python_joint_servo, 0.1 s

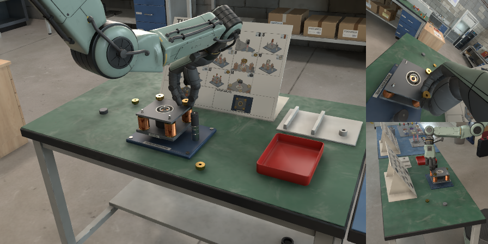R joints 1 24 68 37 -93 -90, 602 115 109, -1 0 -100, -2 100 0, 14, tips 20 40 148, 32 72 150, 8 75 149, -13 49 77. Torso joints 824. Base. Camera -84 -589 565, 61 64 -47, 71 -71 -5
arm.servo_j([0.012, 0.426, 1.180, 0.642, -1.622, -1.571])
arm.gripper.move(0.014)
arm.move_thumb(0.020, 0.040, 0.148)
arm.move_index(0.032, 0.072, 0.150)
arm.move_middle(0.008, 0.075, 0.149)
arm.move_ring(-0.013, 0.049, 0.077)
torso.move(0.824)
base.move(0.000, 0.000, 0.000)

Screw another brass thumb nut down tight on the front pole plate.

arm.servo_j([0.015, 0.293, 1.380, 0.612, -1.453, -1.244])
arm.gripper.move(0.000)
arm.move_thumb(0.024, 0.076, 0.132)
arm.move_index(0.028, 0.053, 0.143)
arm.move_middle(0.007, 0.055, 0.140)
arm.move_ring(-0.013, 0.049, 0.075)
